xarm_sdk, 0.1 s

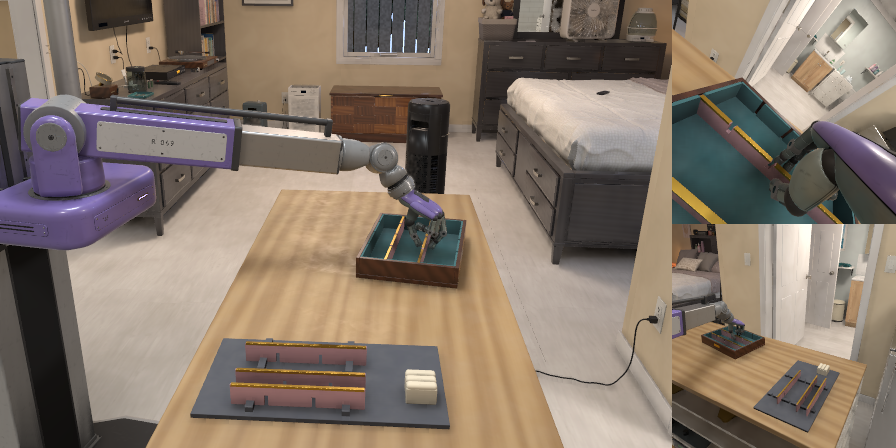R 773 298 45, 0 -2 -100, 100 6 0, 17, tips 15 32 122, 24 64 123, 7 63 123, -8 29 72, -18 31 64. Base. Camera 894 -1112 618, -22 91 -35, 97 24 0
arm.set_servo_cartesian([773.3, 297.6, 44.6, 180.0, 1.4, 93.7])
arm.set_gripper_position(151)
arm.move_thumb(15.1, 32.0, 121.5)
arm.move_index(23.9, 63.7, 123.0)
arm.move_middle(6.6, 63.4, 122.6)
arm.move_ring(-8.4, 29.4, 71.9)
arm.move_little(-17.5, 30.8, 63.7)
base.move(0.0, 0.0, 0.0)

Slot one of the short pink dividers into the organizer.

arm.set_servo_cartesian([772.5, 295.9, 60.6, 179.9, 1.2, 93.4])
arm.set_gripper_position(155)
arm.move_thumb(15.2, 31.7, 121.6)
arm.move_index(23.9, 63.9, 122.9)
arm.move_middle(6.5, 62.8, 122.6)
arm.move_ring(-8.4, 30.5, 75.1)
arm.move_little(-17.5, 31.8, 70.0)
base.move(0.0, 0.1, 0.0)
